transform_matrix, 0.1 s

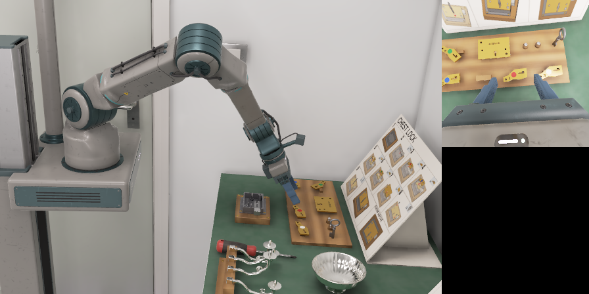R 622 -2 81, 51 -5 -86, -9 -100 0, 73. Base. Camera 328 -1328 779, 6 92 -39, 100 -4 4
matrix: 0.857 -0.095 0.506 0.622 -0.082 -0.995 -0.048 -0.002 0.509 0.000 -0.861 0.081; gripper: 0.073
base: 0.000 0.000 0.000

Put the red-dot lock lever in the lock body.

matrix: 0.818 -0.096 0.567 0.636 -0.084 -0.995 -0.049 0.002 0.569 -0.008 -0.822 0.066; gripper: 0.076
